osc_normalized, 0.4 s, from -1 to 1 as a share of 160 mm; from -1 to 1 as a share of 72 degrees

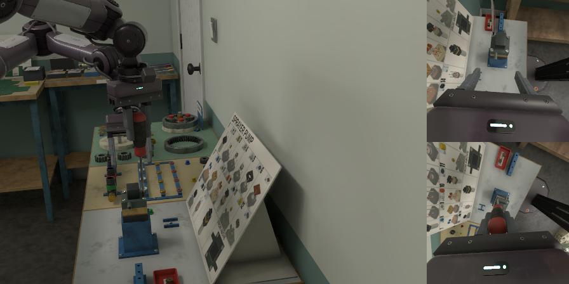R 485 40 300, 0 -1 -100, -88 -47 1, 29. L 455 167 188, 4 -57 -82, -100 -7 0, 78. Base. Camera 547 -1034 646, 9 94 -33, 99 -11 -3

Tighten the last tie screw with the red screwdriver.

[-0.002, -0.001, -0.003, -0.001, -0.002, 0.695, 1.00, 0.000, 0.000, 0.000, 0.000, 0.000, 0.000, -0.43, 0.000, 0.000, 0.000]
